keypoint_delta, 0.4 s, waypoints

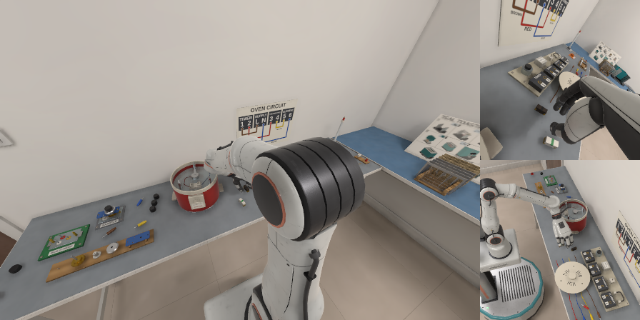R 30 601 558, 3 100 7, 86 -6 51, 29, tips 21 41 176, 34 92 178, 9 91 178, -14 57 94, -31 56 84. Camera 682, 0 61 79, 100 0 0

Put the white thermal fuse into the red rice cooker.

R490520452499500487506501492t500500500m500500500r500501500l501500500
